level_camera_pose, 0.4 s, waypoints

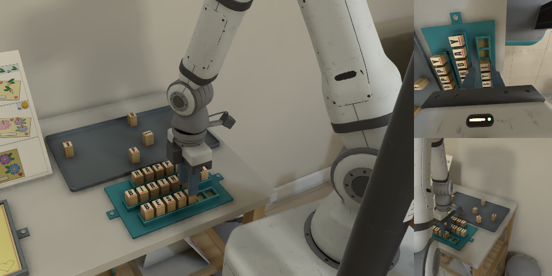R -13 607 704, 0 100 0, 51 -1 -86, 34. Base. Camera 670, 3 57 82, 100 -5 0
R497652426500600500551499414034 B500500500

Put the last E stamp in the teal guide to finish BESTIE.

R466648443500600500550499413034
